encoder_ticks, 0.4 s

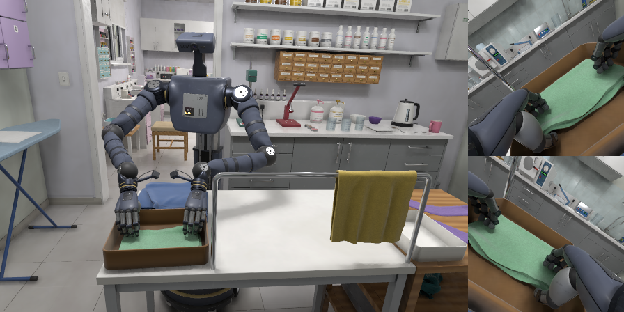R joints 57 19 -77 65 38 -32 39, 682 -19 36, 15 20 -97, 90 37 21, 47, tips 15 16 124, 21 77 126, 4 78 125, -12 78 122, -27 80 109. L joints 40 31 -61 91 3 -64 76, 626 151 37, 24 -6 -97, -95 -24 -22, 46, tips 15 -16 124, 21 -77 125, 4 -77 125, -13 -78 122, -27 -80 109. Torso joints 740. Base. Camera 1499 481 614, -93 -19 -31, -21 98 4
2699,2263,1174,2789,2482,1685,2494,47,15,16,124,21,77,126,4,78,125,-12,78,122,-27,80,109,2498,2396,1359,3085,2085,1317,2915,46,15,-16,124,21,-77,125,4,-77,125,-13,-78,122,-27,-80,109,740,0,0,2048

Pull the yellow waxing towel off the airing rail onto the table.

2711,2263,1169,2791,2520,1663,2477,46,15,16,124,21,78,126,4,78,125,-12,78,122,-27,80,109,2507,2398,1365,3088,2125,1302,2896,46,15,-16,124,21,-78,125,4,-78,126,-13,-77,122,-27,-80,109,740,0,0,2048
